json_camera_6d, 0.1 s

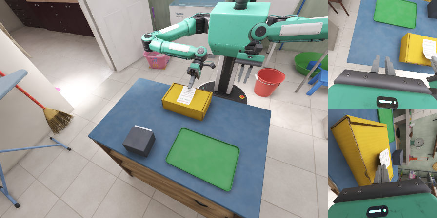R 151 -127 865, -33 94 -8, -35 -20 -92, 0. L 381 -140 727, -14 92 37, -88 -29 38, 16. Base. Camera 1508, -12 -63 -77
{"right": {"position": [0.151, -0.127, 0.865], "rotation": [0.877, 0.280, -0.391, -0.345, -0.199, -0.917], "gripper": 0.000}, "left": {"position": [0.381, -0.140, 0.727], "rotation": [-0.457, 0.274, -0.846, -0.878, -0.291, 0.380], "gripper": 0.016}, "base": [0.000, 0.000, 0.000]}

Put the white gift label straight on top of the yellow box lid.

{"right": {"position": [0.152, -0.126, 0.869], "rotation": [0.877, 0.280, -0.391, -0.346, -0.198, -0.917], "gripper": 0.013}, "left": {"position": [0.381, -0.141, 0.727], "rotation": [-0.457, 0.274, -0.846, -0.878, -0.291, 0.380], "gripper": 0.016}, "base": [0.000, 0.000, 0.000]}
